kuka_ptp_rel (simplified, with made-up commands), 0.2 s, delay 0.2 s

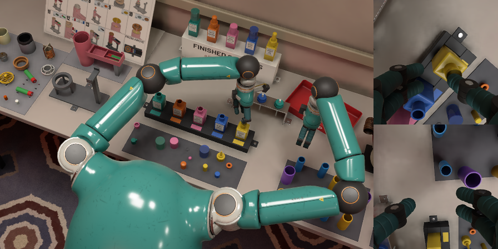R joints 137 102 -79 105 111 -106 -141, 455 -382 180, -1 1 -100, -100 6 1, 47, tips 0 -33 145, 12 31 147, -12 31 147. L joints 139 15 -75 56 -75 95 -74, 501 -165 112, -6 -5 -100, -83 -55 8, 26, tips 0 22 144, 12 -22 146, -12 -21 146. Torso joints 282. Base. Camera -477 -301 1520, 52 18 -84, 35 -94 2

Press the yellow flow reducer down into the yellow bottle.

R: PTP_REL {A1 -0.03, A2 -0.05, A3 -0.02, A4 -0.13, A5 -0.03, A6 0.01, A7 -0.09}
R: GRIP(47.6)
L: PTP_REL {A1 -0.33, A2 -0.44, A3 -0.14, A4 -0.70, A5 0.01, A6 0.01, A7 -0.44}
L: GRIP(29.0)
L: SET_thumb({thumb_x 0.0, thumb_y 1.4, thumb_z 0.7})
